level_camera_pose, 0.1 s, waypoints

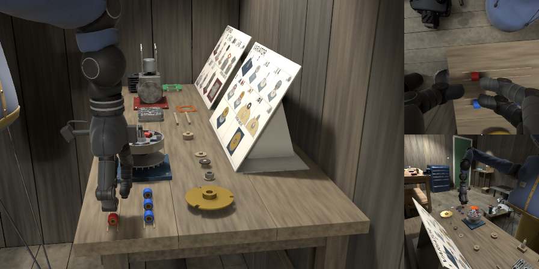R -167 402 741, 1 100 -1, 0 1 100, 22, tips 0 -23 158, 15 22 160, -15 21 160. Base. Camera 456, 0 34 94, 100 0 0
R458601435501600499500501600022t500500500i500500500m500500500 B500500500

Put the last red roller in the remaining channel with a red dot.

R458603435501600499499501600022
